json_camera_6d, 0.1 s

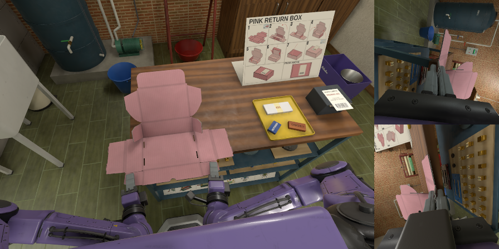R 99 160 679, 4 -61 79, 5 79 61, 7. L -206 197 654, -31 -57 76, -5 -79 -61, 7. Base. Head -9 57. Camera 1490, 0 -54 -84
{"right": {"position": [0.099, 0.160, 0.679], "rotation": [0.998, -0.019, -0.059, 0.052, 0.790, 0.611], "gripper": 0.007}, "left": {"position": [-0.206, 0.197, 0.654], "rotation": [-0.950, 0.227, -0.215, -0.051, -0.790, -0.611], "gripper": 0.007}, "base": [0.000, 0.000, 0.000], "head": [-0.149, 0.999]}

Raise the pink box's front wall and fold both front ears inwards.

{"right": {"position": [0.099, 0.153, 0.675], "rotation": [0.994, -0.065, -0.083, 0.089, 0.935, 0.342], "gripper": 0.000}, "left": {"position": [-0.207, 0.191, 0.651], "rotation": [-0.951, 0.185, -0.248, -0.093, -0.936, -0.339], "gripper": 0.000}, "base": [0.000, 0.000, 0.000], "head": [-0.148, 0.999]}
